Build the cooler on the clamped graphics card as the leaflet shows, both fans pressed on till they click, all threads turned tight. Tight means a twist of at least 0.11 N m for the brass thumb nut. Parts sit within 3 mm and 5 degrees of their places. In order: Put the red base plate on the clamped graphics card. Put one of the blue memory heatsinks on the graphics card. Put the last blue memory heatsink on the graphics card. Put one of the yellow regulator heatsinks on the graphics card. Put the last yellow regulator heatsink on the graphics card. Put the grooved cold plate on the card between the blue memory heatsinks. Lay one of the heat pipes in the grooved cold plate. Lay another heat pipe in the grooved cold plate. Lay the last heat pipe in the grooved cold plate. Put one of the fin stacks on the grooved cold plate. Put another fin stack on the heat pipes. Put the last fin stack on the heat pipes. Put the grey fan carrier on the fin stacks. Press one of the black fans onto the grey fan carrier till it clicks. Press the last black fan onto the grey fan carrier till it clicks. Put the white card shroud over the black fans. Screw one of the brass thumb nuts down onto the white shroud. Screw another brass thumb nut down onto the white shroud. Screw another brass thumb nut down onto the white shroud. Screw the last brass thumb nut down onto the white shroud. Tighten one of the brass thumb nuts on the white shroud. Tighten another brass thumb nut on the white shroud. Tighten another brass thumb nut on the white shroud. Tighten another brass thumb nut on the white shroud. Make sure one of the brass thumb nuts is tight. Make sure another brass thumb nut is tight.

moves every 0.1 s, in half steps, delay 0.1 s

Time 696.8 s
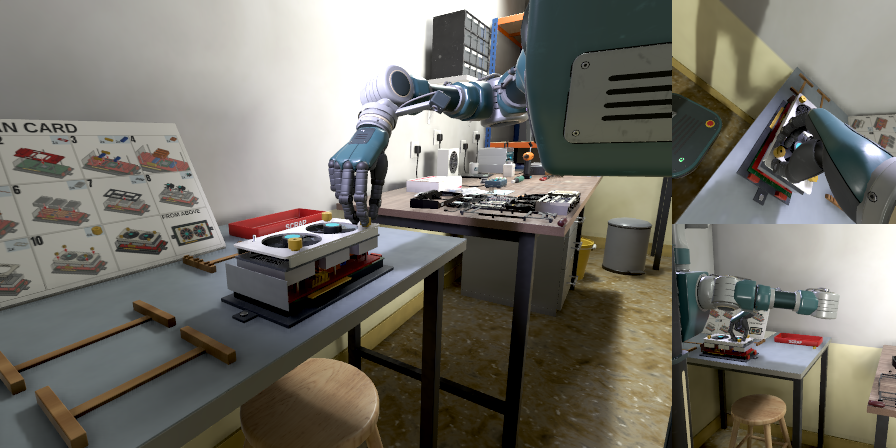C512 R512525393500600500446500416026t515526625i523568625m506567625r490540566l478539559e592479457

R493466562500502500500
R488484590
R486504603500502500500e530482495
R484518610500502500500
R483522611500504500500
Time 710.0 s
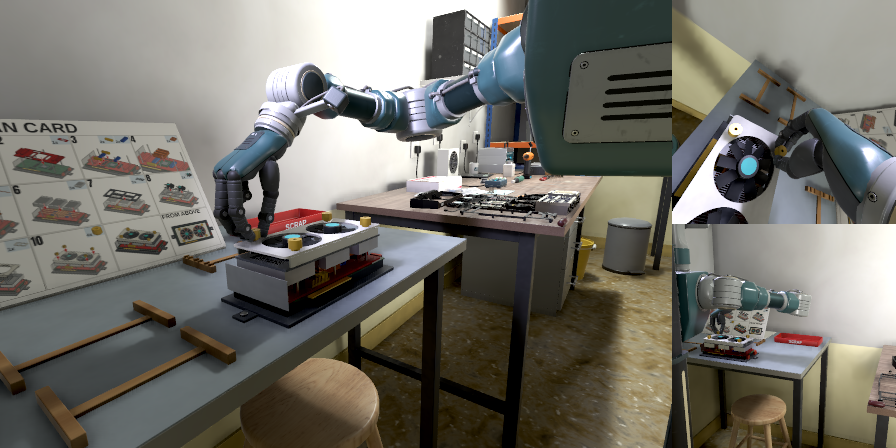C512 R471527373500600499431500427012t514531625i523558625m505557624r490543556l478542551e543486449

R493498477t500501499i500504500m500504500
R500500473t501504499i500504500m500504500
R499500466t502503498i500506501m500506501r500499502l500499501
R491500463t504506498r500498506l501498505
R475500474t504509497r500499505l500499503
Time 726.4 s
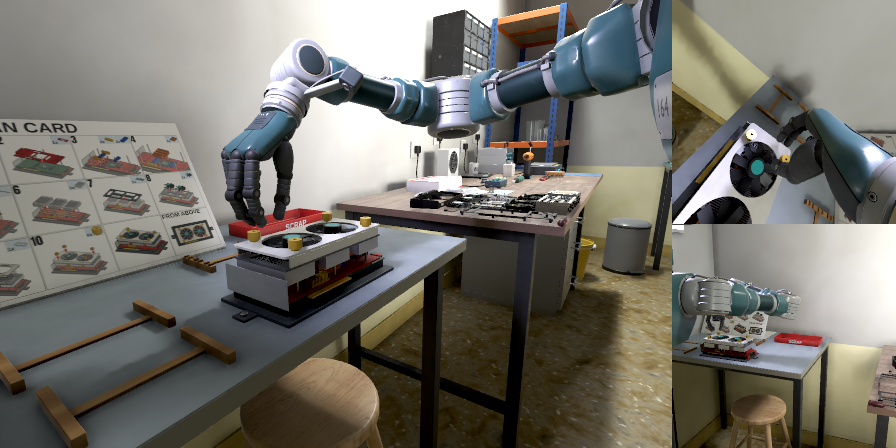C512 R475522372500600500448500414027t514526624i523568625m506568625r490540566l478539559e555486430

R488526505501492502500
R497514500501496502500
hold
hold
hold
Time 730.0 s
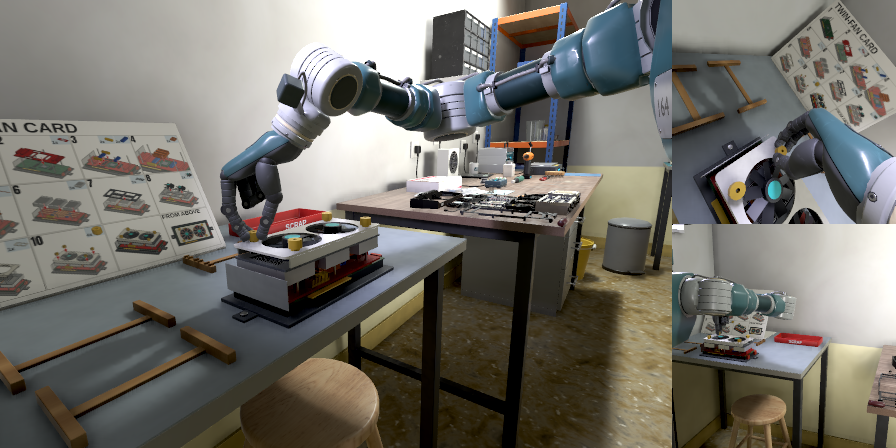C512 R472527373499600499403499524007t518536624i523557625m504558624r490543556l478542551e553487429

R499498498502572499500
R499496498500578500500
R499496498500580500500
R499498498502580499500e445492447
R499498498502576499500e448468453
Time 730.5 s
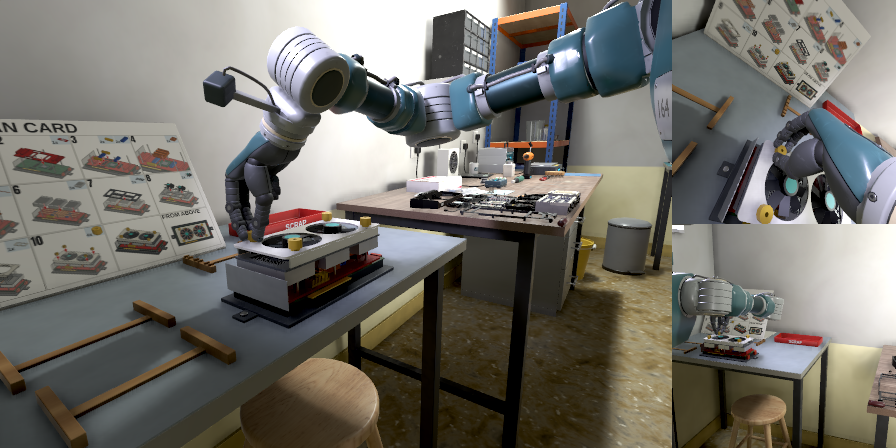C512 R472527373498600499436499577006t517536624i525556625m504557624r490543556l478542551e541488418

R499496498502550499500t503527488
hold
hold
hold
Rt502514495i498494497m501494497
Rt500499500i500499500m500499500
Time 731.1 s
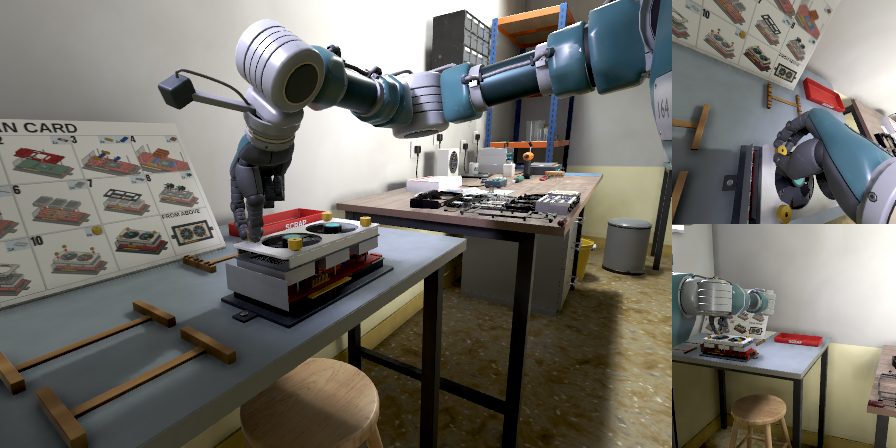C512 R471527373498600500454499589006t516535624i525555625m504558624r490543556l478542551e537485414

Ri500501500m500501500
Rt500499500i500502500m499502500
Rt500500499i500503500m500502500
Rt501499500i500503500m500503500
Rt500493500i500509500m501508500r500498504l501498502
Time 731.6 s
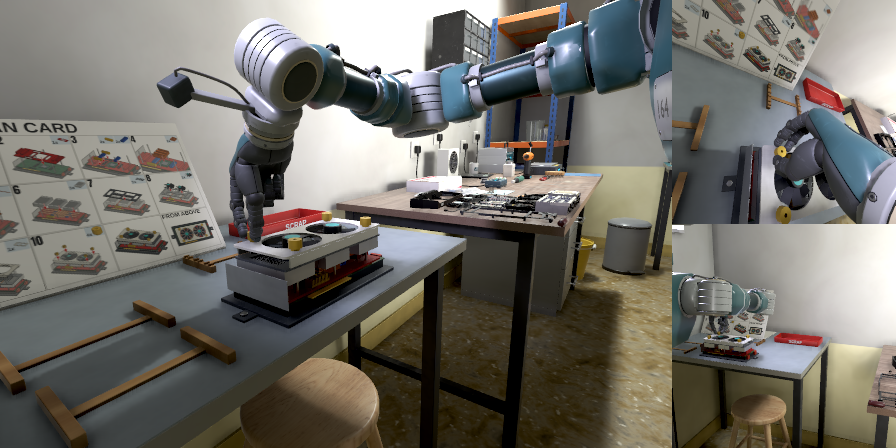C512 R471527373499600500454499589013t515532624i525559625m504561625r490543556l478542551e537485414

Rt500492500i499509500m501506500l500499503
Rt500495500r500498507l501498506
Ri499503501m501501501r500500504l500499504
R500500497500478500500m501501501r500500504e509474516
R502498499500438500500l500500502e534458548
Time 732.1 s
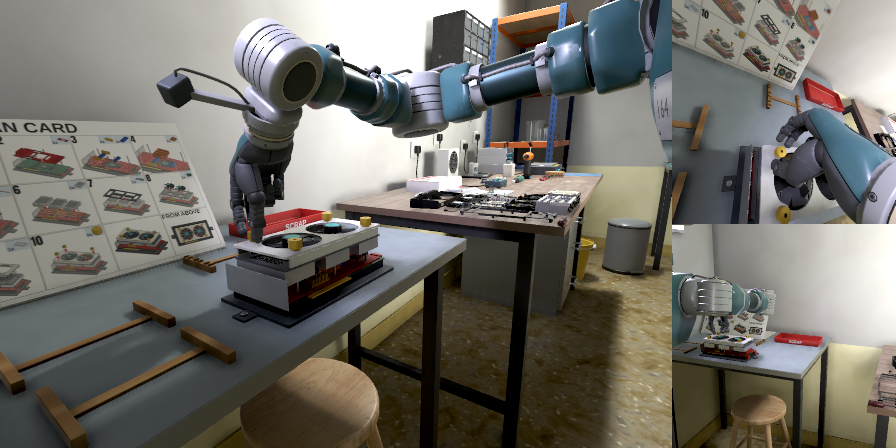C512 R471527373499600500450500587027t515525624i524568626m506567625r490541563l478540557e537483415

R503496500500406500500r500500502
R504498499500392500500r500500502
R503498497500390500500l500500501
R503500497500390500500r500499501
R502500496498394501500
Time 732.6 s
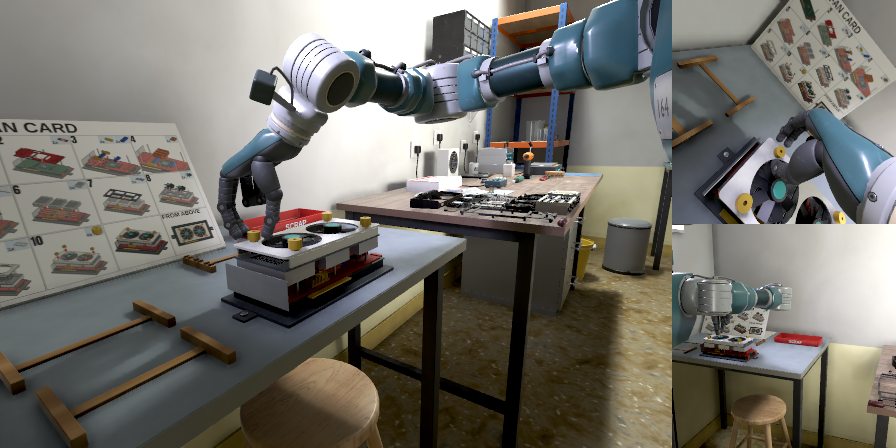C512 R472527373500600500402500518027t515525624i524568626m506568626r490541566l478540559e553479430

R500498497498398501500l501500501
R499498498498402501500
R499498498498408501500
R500498500497410500500
R502498499499410498500
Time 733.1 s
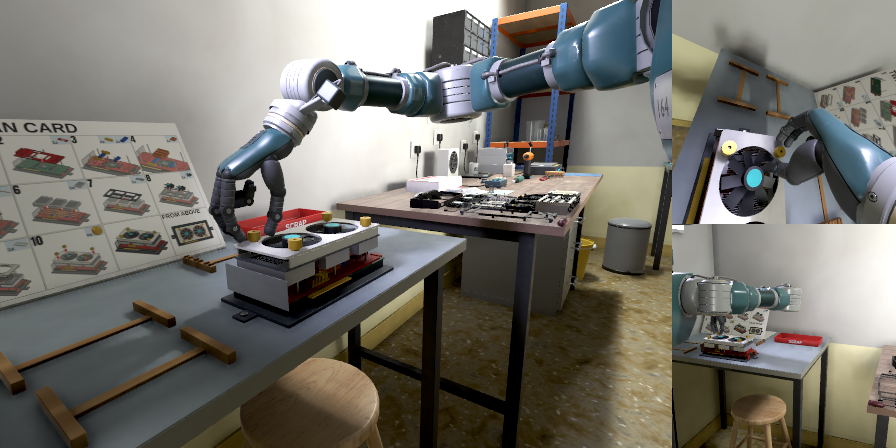C512 R472527373500600500420500440027t515525624i524568626m506568626r490540566l479540560e558479434

R500498497500406500500
R500500497498412501500
R500502497498426501500
R503502497500448503500e469504477
R503500497501472502500
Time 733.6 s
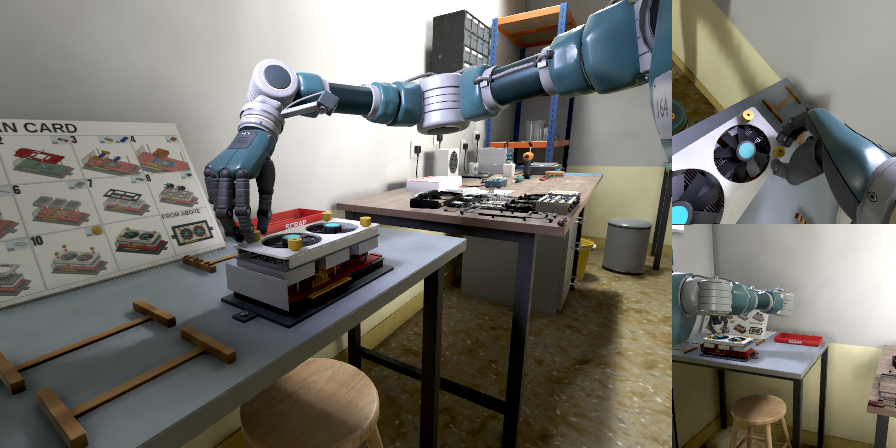C512 R471527373500600499474499404027t515525624i524568626m506568626r490540566l479540560e550483427

hold
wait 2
R500500497
Rt500501501i500497500m500497500
Rt500504501i500494500m500494500
R502502499i500494500
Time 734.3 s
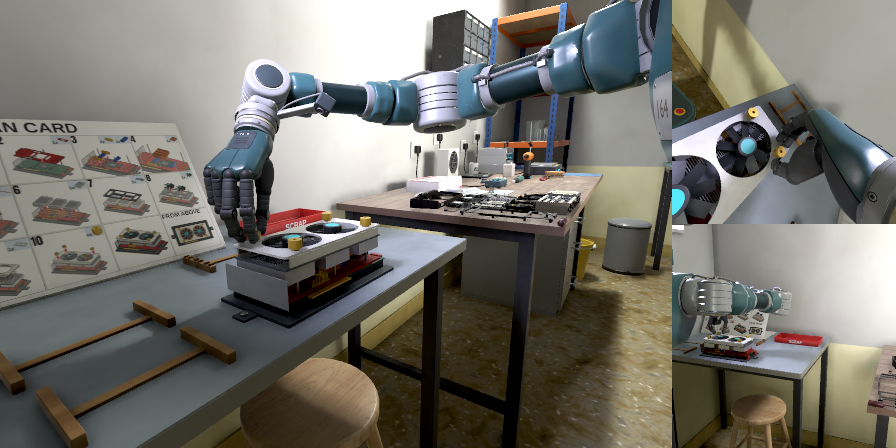C512 R472527373500600500477500403024t515526625i524565626m506565626r490540566l479540560e549483427

Rt500506500i500494500m500494500
Rt500506500i500494500m500494500
Rt499506500i500495500
R500498497500502500500t499506499m500499499
R500498497500522500500t500509497i499495498m500495497r500500499l500500499
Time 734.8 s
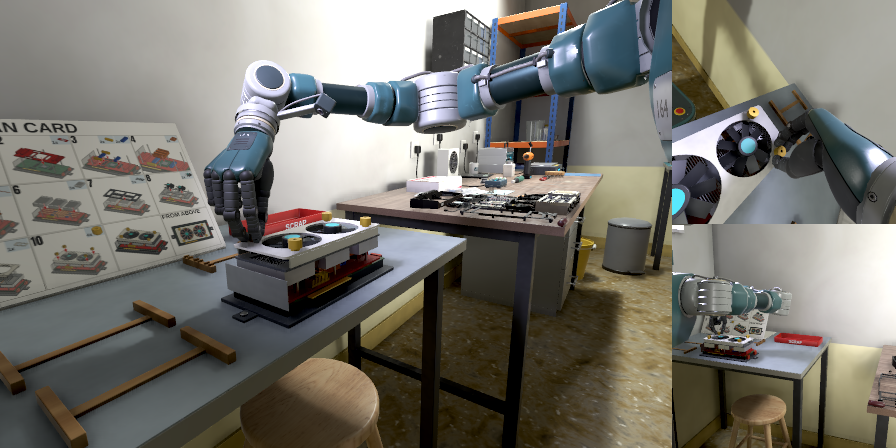C512 R472527373500600500477500403011t515533625i524558626m506559626r490540566l479540560e549483427

R500500497500546500500t502517493i498492496m500491495r500500497l500500497
R500498497500568500500m500492497
R500498497500578500500t503518493i498492496m500491496r500500497l501500497
R499496496500558500500t504520493i498491497r500500497
Rt505520493m499490495r500500497l500500498
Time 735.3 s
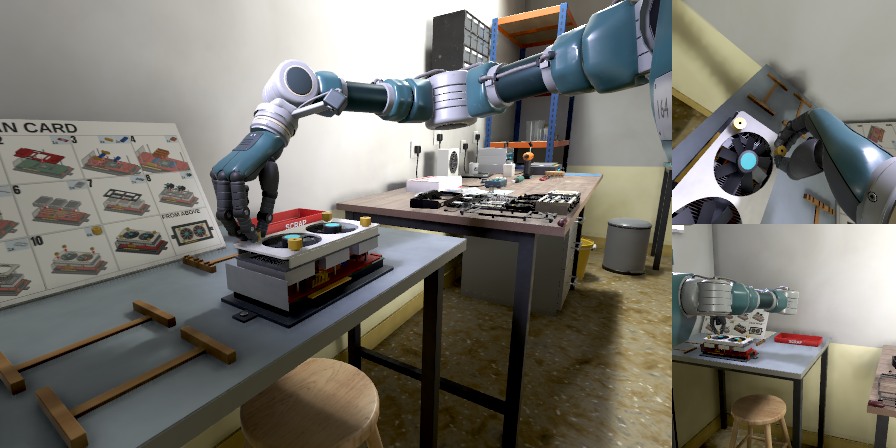C512 R472527373500600499434500425008t513534624i524556625m507558625r490540562l479540556e557481433

Rt506521492i498491497m499489495r500500497l500500498
Rt507525490i497490496m499488494r500500497l500500498
Rt508527488i497489495m499487493l500501498
R500496497500508500500t508529488i497488495m498486493r500501498l500501498e503490503
R500496497500526500500
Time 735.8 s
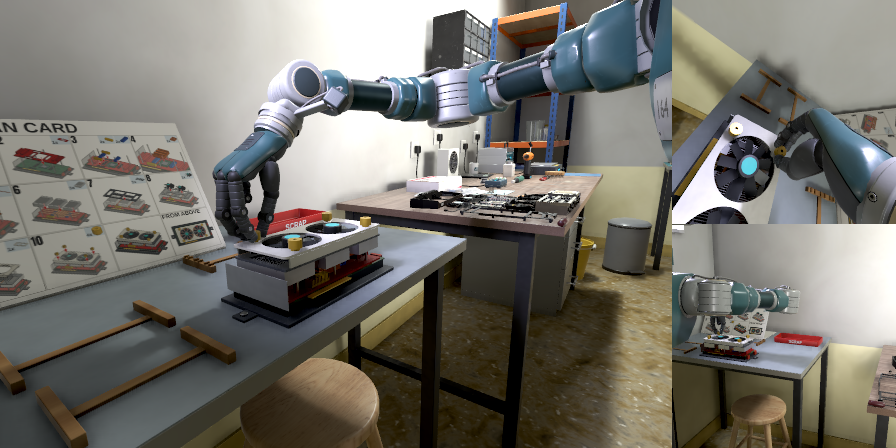C512 R472527373500600499431500428007t513534624i524556625m506557625r491540558l479541553e557480433

R500496497501546502500l500501499
R499496496501562502500m501488494r499501499l500501499
R499498496500570500500
R499498496500572500500t508526489m501489495r499501499
R499496496500560500500
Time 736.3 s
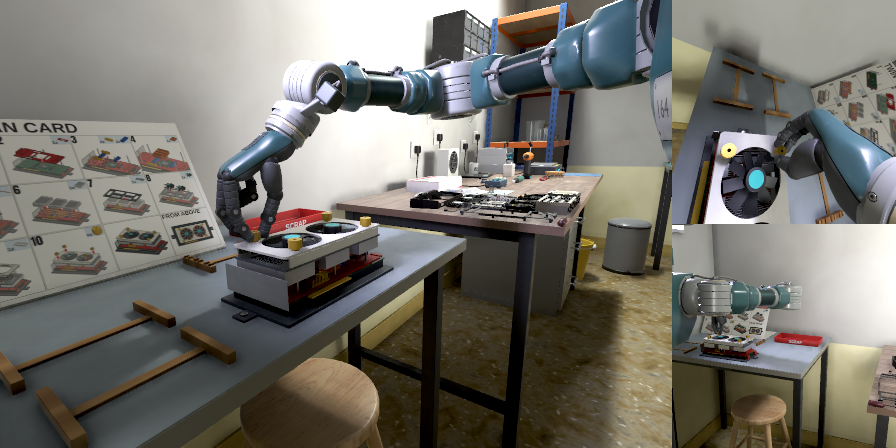C512 R472527373500600499405499470007t513535624i524556625m506557625r490541557l478542551e558476434

R499496496501534502500t508524490i497489496r500502499
R499498496500512500500t508523491i497490496m499489495
Rm499490495
Rt508522491i497491496
R499498498500504500500t508521492i498491496m500491496
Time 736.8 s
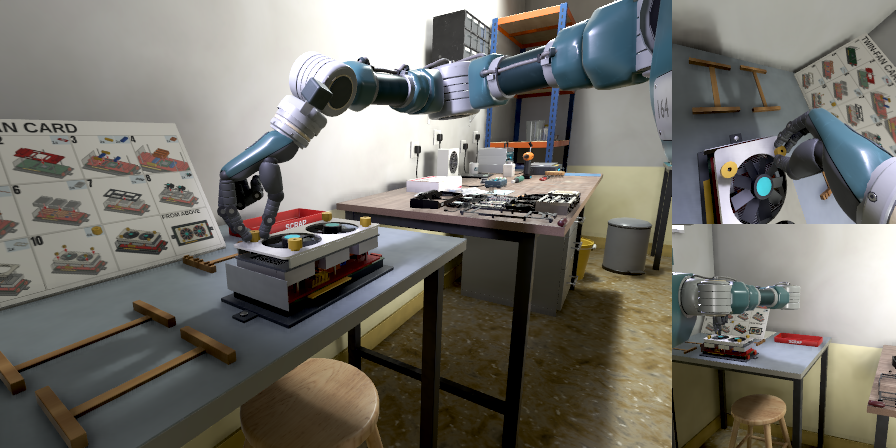C512 R472527373499600499401499484007t513534624i524556625m505557625r490543556l478542551e557477434

R499498498502520499500t509522492
R500498497502542499500t509526489i498489495m501490495
R500498497502562499500e467496478
R500498497500574500500
R499498496500580500500t509527488i497488495m499488494
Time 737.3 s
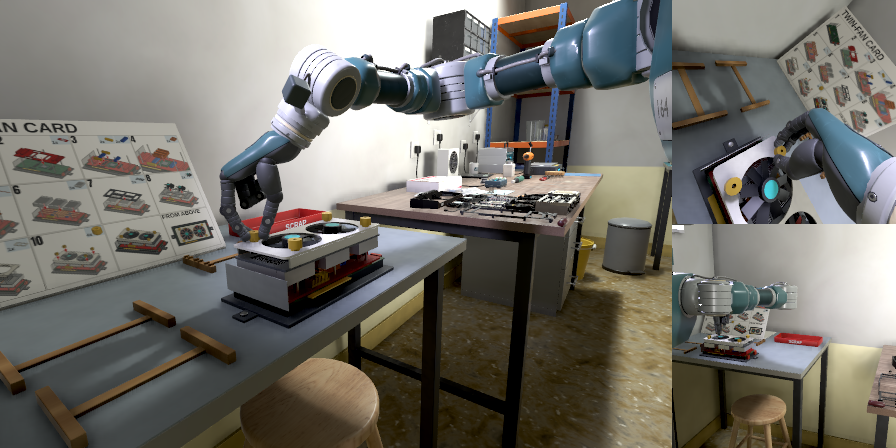C512 R472527373499600499402499521007t514534624i525556625m507557625r490543556l478542551e552477430

R499498496500580500500
R499496496502556499500
hold
R500496497502506499500
hold
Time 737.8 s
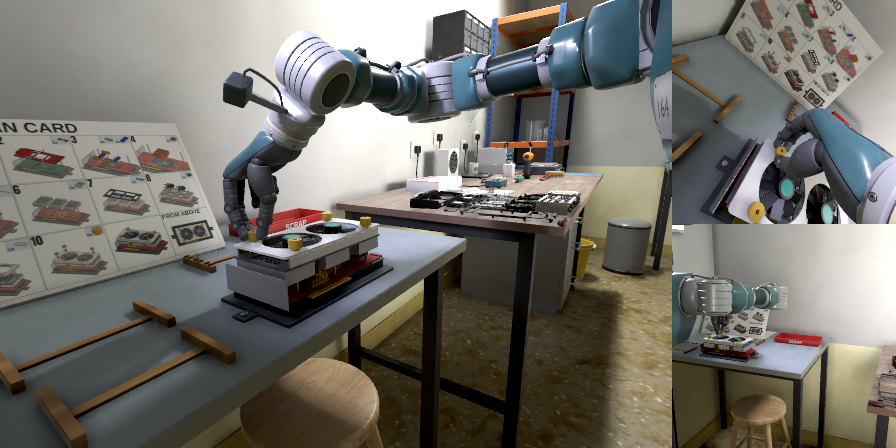C512 R472527373499600500417499556007t513534624i525555625m507558625r490543556l478542551e545478424

Rt511526489i496490496
R499498498500514500500
R497498497500538500500e473498476
R497498497502548499500t511525490m499489495
R499498498502534499500
hold
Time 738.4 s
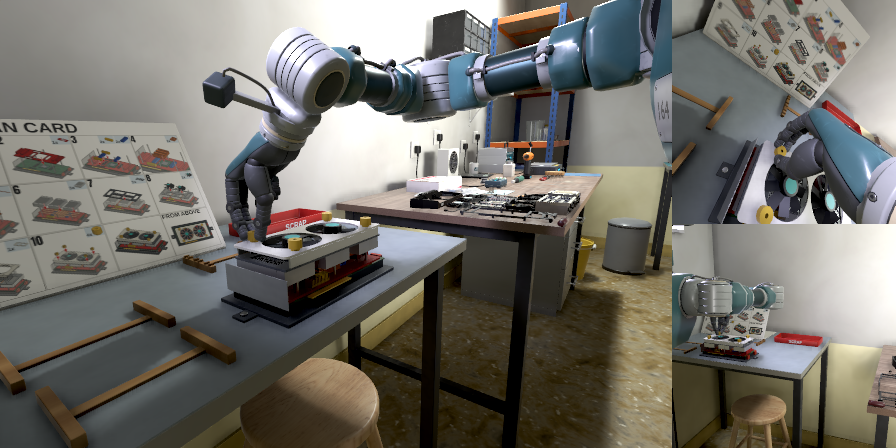C512 R471527373498600500431499573008t514534624i524556625m506558625r490543556l478542551e541478420

hold
R502498499500512497500
R503498497500524497500t495520491i498490496m499487494
R505498496500536497500t492514494e478498474
R506498495502538499500m500489495e475486471
